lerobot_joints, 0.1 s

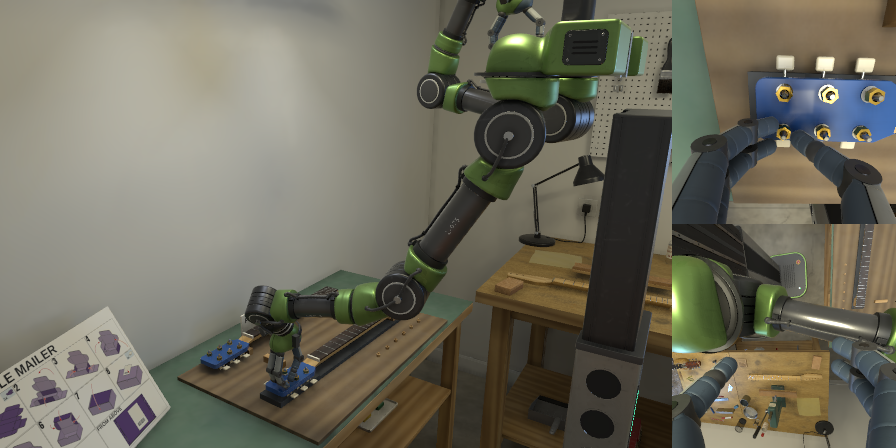R joints 14 93 114 9 104 -9, 222 -273 1747, -17 4 -98, 99 0 -17, 90, tips 0 -54 146, 12 53 147, -12 53 147. L joints 13 23 58 37 -95 70, 576 264 931, -1 1 -100, -11 -99 -1, 12, tips 0 15 145, 12 -14 147, -12 -14 147. Torso joints 836. Base. Camera -177 1191 1672, 53 -81 -27, -84 -55 1
{"right_j1.pos": 14.2, "right_j2.pos": 92.8, "right_j3.pos": 114.2, "right_j4.pos": 9.3, "right_j5.pos": 103.8, "right_j6.pos": -8.7, "right_grip.pos": 71, "right_thumb_x.pos": 0.0, "right_thumb_y.pos": -54.0, "right_thumb_z.pos": 145.8, "right_index_x.pos": 11.5, "right_index_y.pos": 53.0, "right_index_z.pos": 146.8, "right_middle_x.pos": -11.5, "right_middle_y.pos": 53.0, "right_middle_z.pos": 146.8, "left_j1.pos": 12.6, "left_j2.pos": 23.0, "left_j3.pos": 58.0, "left_j4.pos": 37.2, "left_j5.pos": -94.9, "left_j6.pos": 69.9, "left_grip.pos": 9, "left_thumb_x.pos": 0.0, "left_thumb_y.pos": 14.9, "left_thumb_z.pos": 145.1, "left_index_x.pos": 11.5, "left_index_y.pos": -13.6, "left_index_z.pos": 146.6, "left_middle_x.pos": -11.5, "left_middle_y.pos": -13.9, "left_middle_z.pos": 146.9, "t1.pos": 835.5, "forward.pos": 0.0, "left.pos": 0.0, "turn_left.pos": 0.0}

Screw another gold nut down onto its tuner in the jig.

{"right_j1.pos": 14.2, "right_j2.pos": 92.7, "right_j3.pos": 114.1, "right_j4.pos": 9.3, "right_j5.pos": 103.8, "right_j6.pos": -8.7, "right_grip.pos": 71, "right_thumb_x.pos": 0.0, "right_thumb_y.pos": -54.3, "right_thumb_z.pos": 145.8, "right_index_x.pos": 11.5, "right_index_y.pos": 52.6, "right_index_z.pos": 146.8, "right_middle_x.pos": -11.5, "right_middle_y.pos": 52.6, "right_middle_z.pos": 146.8, "left_j1.pos": 12.5, "left_j2.pos": 13.8, "left_j3.pos": 71.4, "left_j4.pos": 38.5, "left_j5.pos": -71.7, "left_j6.pos": 104.8, "left_grip.pos": 9, "left_thumb_x.pos": 0.0, "left_thumb_y.pos": 15.1, "left_thumb_z.pos": 144.5, "left_index_x.pos": 11.5, "left_index_y.pos": -13.2, "left_index_z.pos": 146.2, "left_middle_x.pos": -11.5, "left_middle_y.pos": -13.8, "left_middle_z.pos": 146.9, "t1.pos": 835.6, "forward.pos": -0.1, "left.pos": -0.1, "turn_left.pos": 0.0}
